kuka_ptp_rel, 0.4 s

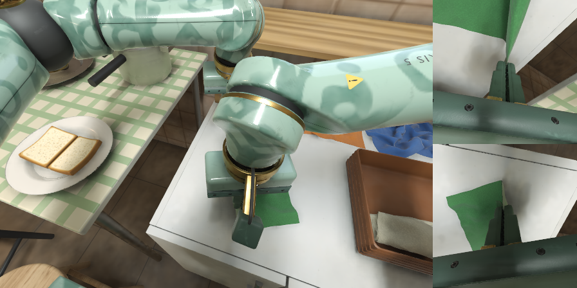R joints 126 7 -98 118 -106 93 -122, 383 27 121, 0 0 -100, -39 92 0, 2. L joints 115 27 -92 94 118 -109 125, 609 117 121, 18 7 -98, -38 93 0, 2. Torso joints 129. Base. Head 19 52. Camera 243 24 450, 58 20 -79, 32 -95 0

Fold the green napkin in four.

R: PTP_REL {A1 -0.28, A2 3.35, A3 -1.51, A4 1.40, A5 -0.63, A6 -0.83, A7 -1.74}
R: GRIP(3.1)
L: PTP_REL {A1 -0.63, A2 -5.61, A3 -0.05, A4 -5.68, A5 0.04, A6 0.43, A7 -0.71}
L: GRIP(2.3)
